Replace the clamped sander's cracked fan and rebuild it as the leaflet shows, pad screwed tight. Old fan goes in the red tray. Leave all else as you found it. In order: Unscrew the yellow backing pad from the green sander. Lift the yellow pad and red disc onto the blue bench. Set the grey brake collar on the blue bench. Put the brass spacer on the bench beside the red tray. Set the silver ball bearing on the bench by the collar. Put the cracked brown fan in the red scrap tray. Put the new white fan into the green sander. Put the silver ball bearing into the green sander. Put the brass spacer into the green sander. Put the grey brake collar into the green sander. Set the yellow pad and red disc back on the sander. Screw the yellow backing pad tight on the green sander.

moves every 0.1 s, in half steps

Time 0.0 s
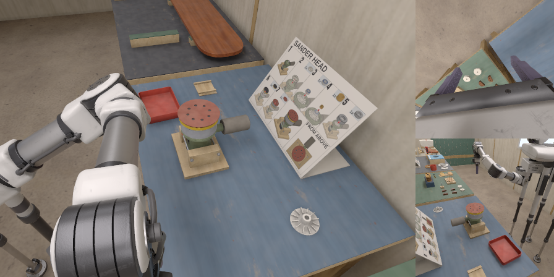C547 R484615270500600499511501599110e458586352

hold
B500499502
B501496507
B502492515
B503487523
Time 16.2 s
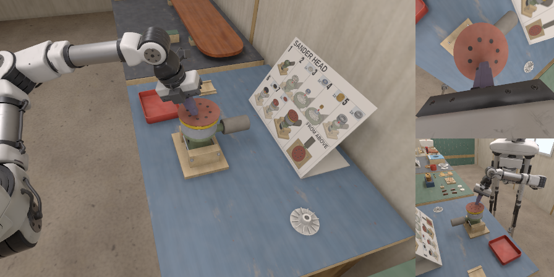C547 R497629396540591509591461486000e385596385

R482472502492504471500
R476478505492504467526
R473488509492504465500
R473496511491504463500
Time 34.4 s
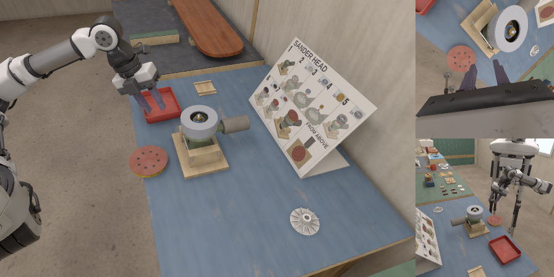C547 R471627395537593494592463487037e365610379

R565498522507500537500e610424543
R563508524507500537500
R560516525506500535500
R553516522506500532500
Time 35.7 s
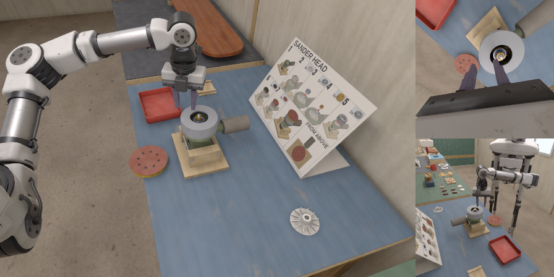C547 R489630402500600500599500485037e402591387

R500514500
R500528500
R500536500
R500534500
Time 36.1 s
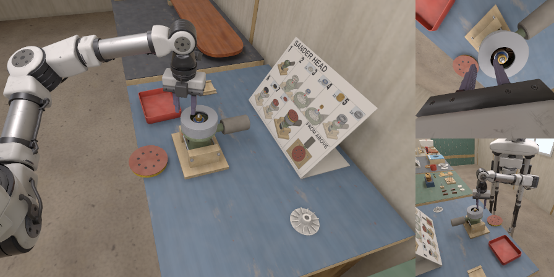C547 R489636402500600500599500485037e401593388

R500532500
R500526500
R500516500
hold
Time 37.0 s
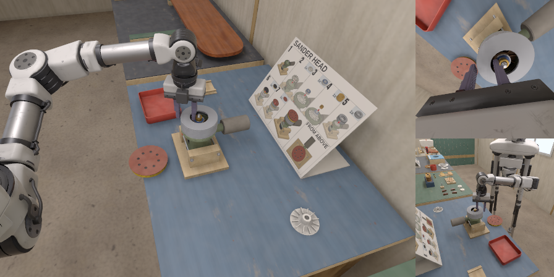C547 R489640402500600500599500485037e401596389

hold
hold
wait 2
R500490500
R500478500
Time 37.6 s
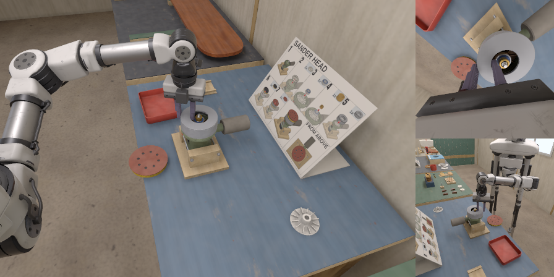C547 R489640402500600500599500485030e401595389

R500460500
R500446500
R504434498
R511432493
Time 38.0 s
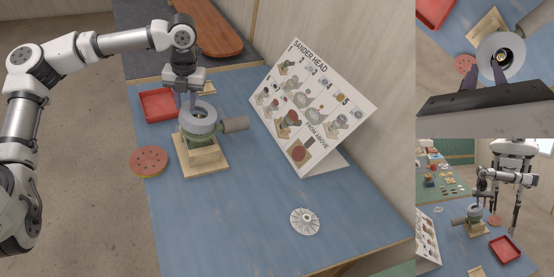C547 R490629402500600500599500485032e402590387

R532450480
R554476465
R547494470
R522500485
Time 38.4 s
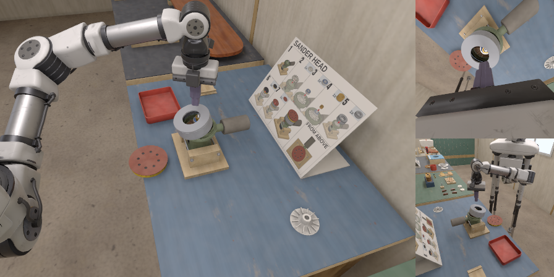C547 R498623397500600500599500485000e411586386

hold
hold
R490506503501500494540
R476516505505500489500
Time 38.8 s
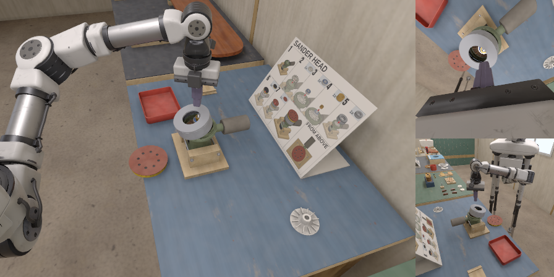C547 R498623396501600500599499485000e409586386

R459526509506500481500
R451532510507502477500
R449534510507502475500
R451532508507502475500
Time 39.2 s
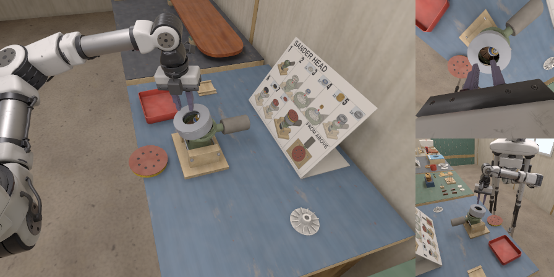C547 R488629399516598505598485484033e391593386

R461526507505502479500
R470518506504500485500
R486508504503500492500
hold
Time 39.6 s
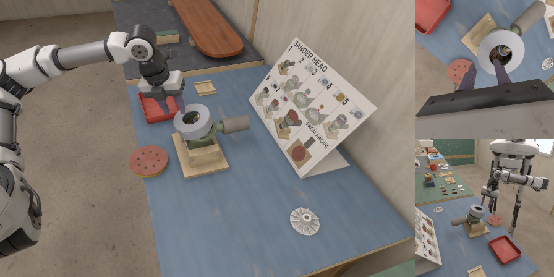C547 R482633400528596509595474483040e379600384

R500500500
hold
hold
R502514502
R507528505
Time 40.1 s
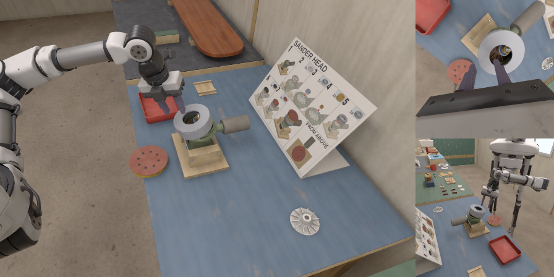C547 R482634400528596509595474483040e378600384

R509532505
R508528503
R506526501
R506522501
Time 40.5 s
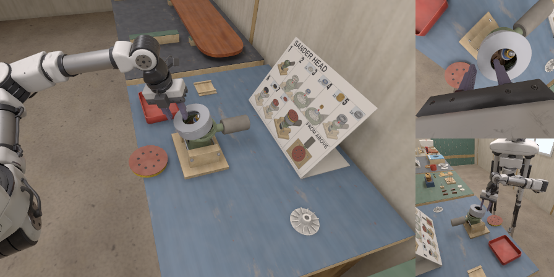C547 R484640401528596509595474483040e379603385

R504514501
hold
hold
R500500500500500500460
hold
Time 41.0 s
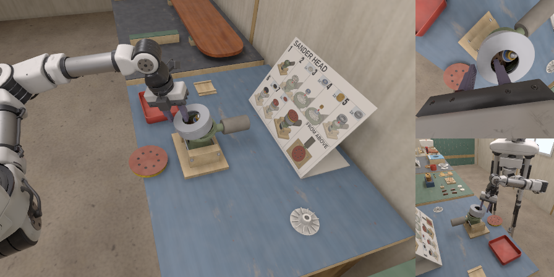C547 R484642401528596509595474483040e380604385

hold
hold
hold
hold
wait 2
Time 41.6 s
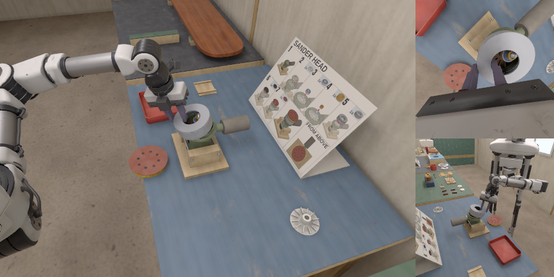C547 R484642401528596509595474483030e380604385

R502486500
R504472501500500502500
R506464503497500508500
R508464503496500515500
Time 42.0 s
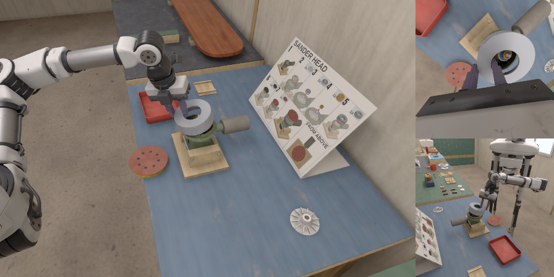C547 R485636401524597508596477483030e382600385

R513456504493498521500
R515446504491498527500
R520444500490498530500
R529450492491498527500
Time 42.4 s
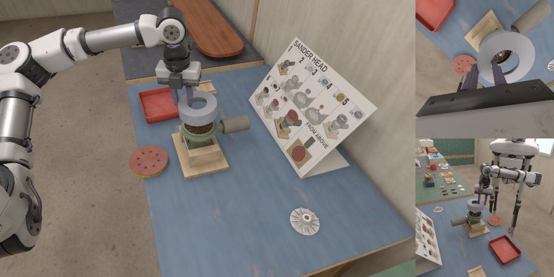C547 R489626401505600501599495485030e397590386

R548466478496498517500e585472502
R568484461499500508500
R580498448500500502500
R587502441
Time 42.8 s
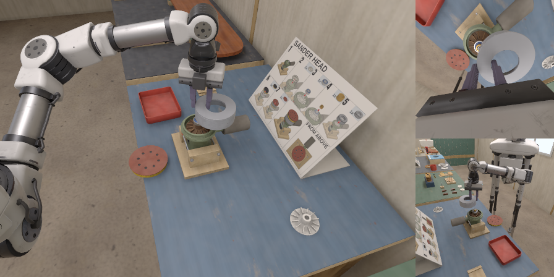C547 R503623393499600500599501486030e414585386

R591504438
R591506440
R591510440
R588520443
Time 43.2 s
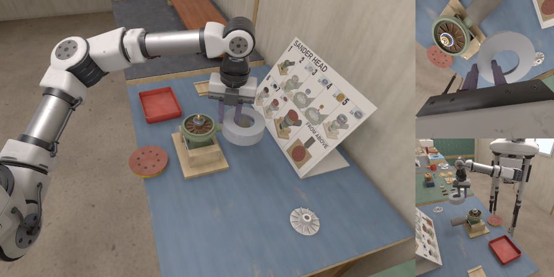C547 R522625380499600500599501486030e432584383

R572544451
R554570463
R532592478
R513604490
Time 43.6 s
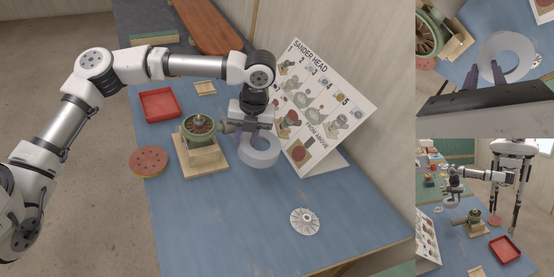C547 R532640373499600500599501486030e443589382

R502610498e497560521
R500608500e494560519
R500600500e498548512
R500586500e497538508
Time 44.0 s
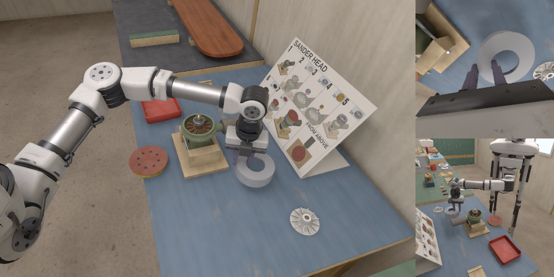C547 R532662373499600500599501486030e443601385

R498566500
R498546500
R500532500
R500522500
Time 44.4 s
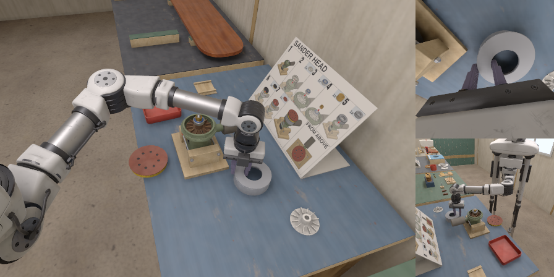C547 R532672373499600500599501486030e443606386

R500512500
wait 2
R500502500
R500502500500500500510
R500502500500500500508
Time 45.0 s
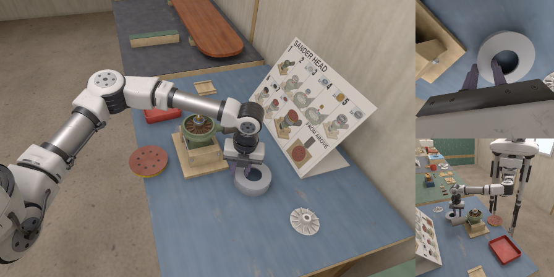C547 R532672373500600500599500486030e443607386

hold
hold
R500496500
R500478500
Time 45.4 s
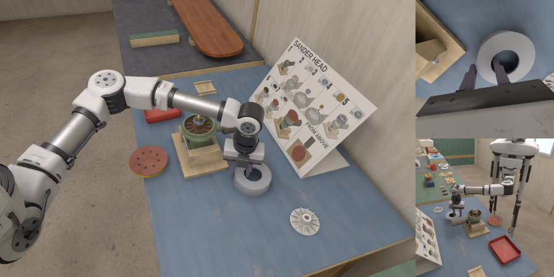C547 R532672373500600500599500486038e443607386

R500458500
R500432500
R500412500500500500496
R500398502
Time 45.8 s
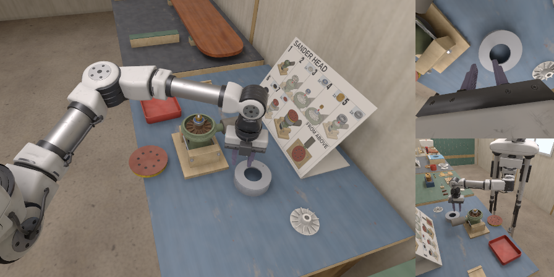C547 R532657373500600500599500486034e442600385

R498394502
R493394505
R485398512
R464416531500500502500
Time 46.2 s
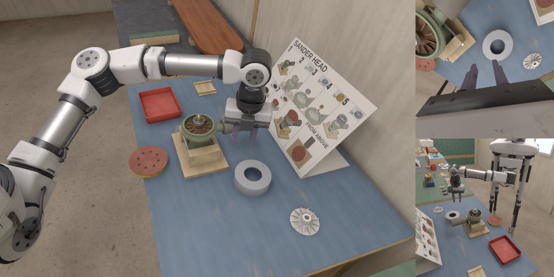C547 R530635375500600500599500486034e441590383

R443440547
R427470561
R420488566e424504520
R416498571
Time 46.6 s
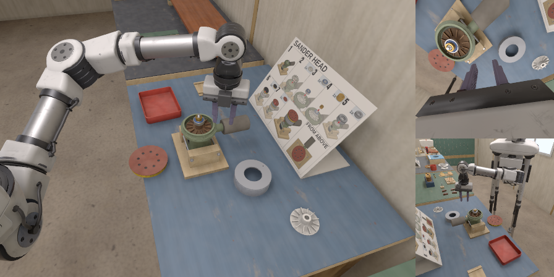C547 R514629388500600500599500486034e428587385

R418502569
R427508560
R441516548
R464532531
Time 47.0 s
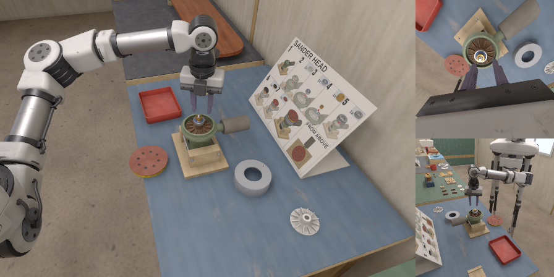C547 R501631400500600500599500486034e413589387

R482548516
R495548505
R498538500
R500520500
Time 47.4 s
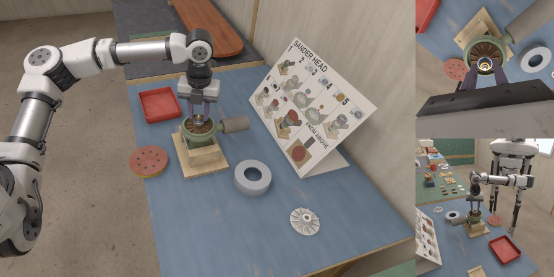C547 R499640401500600500599500486034e410593389

hold
hold
R500500500500500500466
hold
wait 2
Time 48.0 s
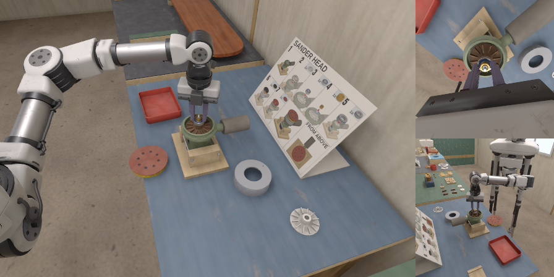C547 R499640401500600500599500486020e410593389

hold
hold
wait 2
R500478500
R498458502
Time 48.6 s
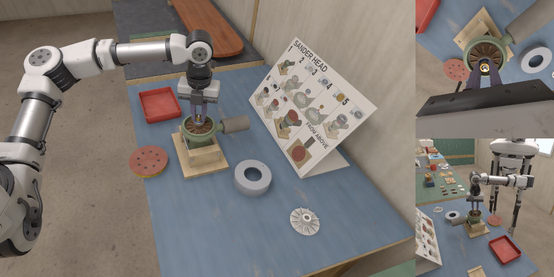C547 R499639401500600500599500486019e410593389

R494446513
R486452530
R475472558
R464492581
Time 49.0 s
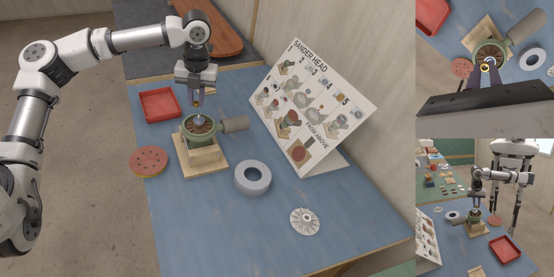C547 R496630407500600500599500486019e410589387

R458504596
R454512602
R457534594
R464558581
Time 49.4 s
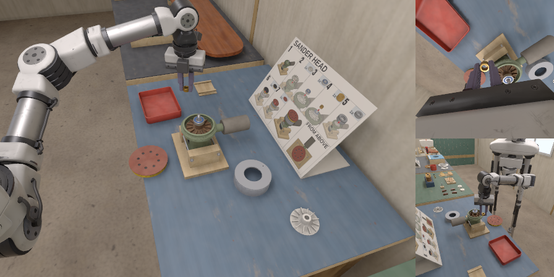C547 R487633427500600499599500486019e408592388

R476586553
R489604528
R497614508e485562512
R500614500
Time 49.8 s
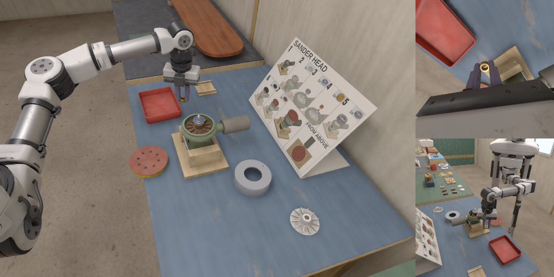C547 R484653435499600500599501486019e406603391

R500610498
R500598498
R500576498
R500554500
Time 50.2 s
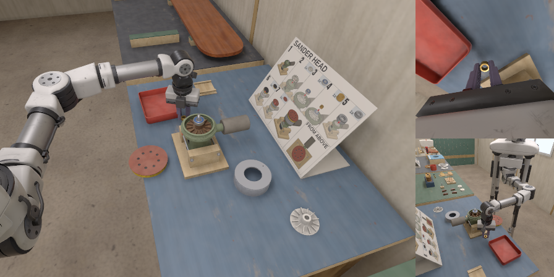C547 R484674435499600500599501486019e404613392

R500536500
R500524500
R500512500
R500504500
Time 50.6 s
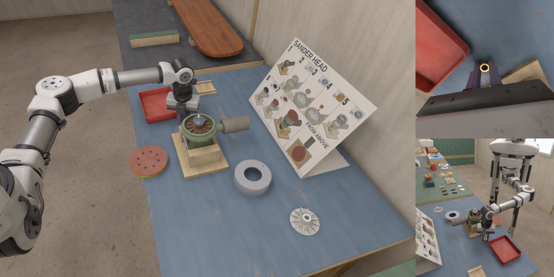C547 R484679435500600500599500486019e404616392

hold
hold
R500506500
R500508500
hold
hold
R500506500
R500502500498500500515
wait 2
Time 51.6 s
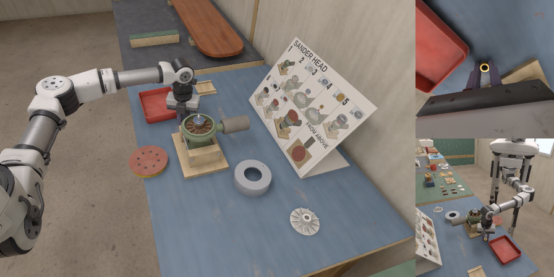C547 R484679435500600499599500486019e404616392

hold
hold
hold
R500494500
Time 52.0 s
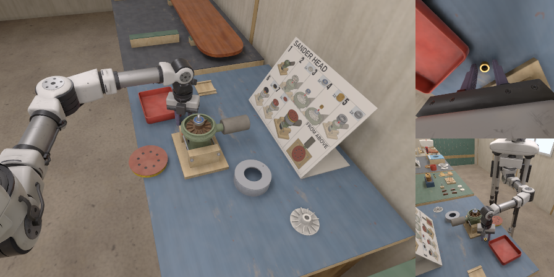C547 R484679435500600499599500486034e404616392

R500478500
R500456500
R500428500
R500406500500500500513
